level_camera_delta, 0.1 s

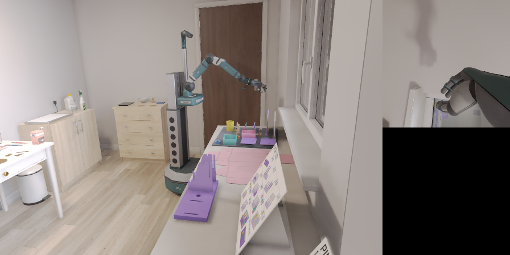R 653 389 2470, 44 63 -64, 89 -23 39, 19, tips 15 30 124, 21 64 125, 4 64 126. Base. Camera 669, -1 28 96, 100 5 0

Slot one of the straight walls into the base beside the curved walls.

R498500447500508500501t500500500i500500500m500501500 B500500500
